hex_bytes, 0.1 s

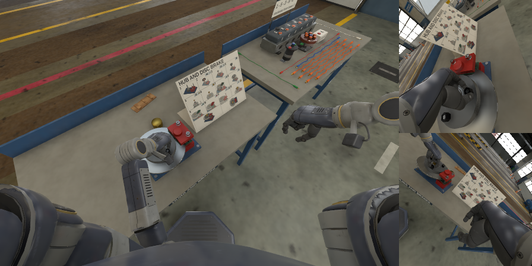R 309 445 278, 0 100 0, -71 0 71, 16, tips 15 25 124, 15 69 125, 6 44 74, -10 40 66, -22 39 59. L -146 624 306, -1 100 0, -35 0 -94, 2, tips 22 -37 123, 15 -64 125, 7 -45 63, -10 -43 56, -22 -42 51. Base. Head 0 57. Camera 756, 0 84 54, 100 0 0

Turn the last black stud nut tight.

800800800800800800D46800800800800800800800800800800800800800800800800800800800800800FFF8008008007F28057F4800800800800800800800800800800800800800800
